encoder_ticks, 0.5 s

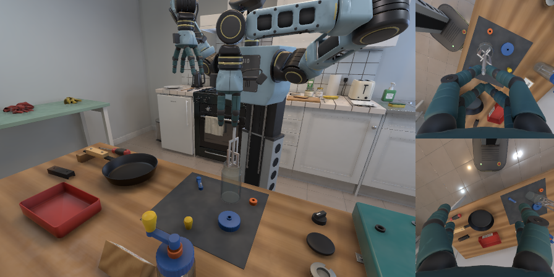R joints 157 26 -121 111 -34 81 153, 341 -71 377, 0 0 -100, 0 100 0, 112, tips 19 -66 131, 19 66 131, -19 66 131, -19 -66 131. L joints 134 56 -124 115 -67 84 95, 419 228 259, -2 -1 -100, 71 70 -2, 2, tips 19 7 131, 19 -11 131, -19 -5 130, -19 5 130. Torso joints 768. Base. Camera 787 578 410, -60 -71 -37, -76 64 1
3833,2344,669,3311,1666,2964,3784,112,19,-66,131,19,66,131,-19,66,131,-19,-66,131,3567,2680,633,3356,1290,3000,3134,2,19,7,131,19,-11,131,-19,-5,130,-19,5,130,768,0,0,2048

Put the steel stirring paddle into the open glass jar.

3833,2344,669,3312,1666,2963,3784,112,19,-66,131,19,66,131,-19,66,131,-19,-66,131,3464,2693,617,3385,1191,2920,3161,0,19,-6,124,19,12,120,-19,13,120,-19,-12,120,769,0,0,2048
